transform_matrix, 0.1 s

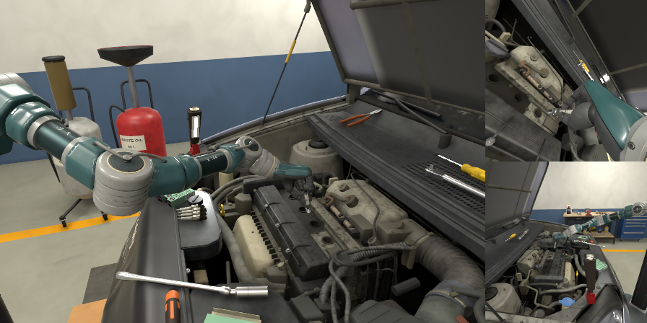R 487 -685 948, 7 -40 -92, 71 -62 33, 0, tips 17 38 124, 16 57 125, 6 45 63, -10 43 56, -22 41 51. Camera -242 -938 1404, 78 48 -41, 51 -86 -4
matrix: 0.700 0.711 0.071 0.487 0.673 -0.624 -0.397 -0.685 -0.238 0.325 -0.915 0.948; gripper: 0.000; thumb: 0.017 0.038 0.124; index: 0.016 0.057 0.125; middle: 0.006 0.045 0.063; ring: -0.010 0.043 0.056; little: -0.022 0.041 0.051

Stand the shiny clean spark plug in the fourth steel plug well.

matrix: 0.584 0.811 0.027 0.504 0.742 -0.521 -0.422 -0.704 -0.328 0.267 -0.906 0.941; thumb: 0.018 0.049 0.120; index: 0.018 0.046 0.121; ring: -0.011 0.043 0.056; little: -0.021 0.042 0.052
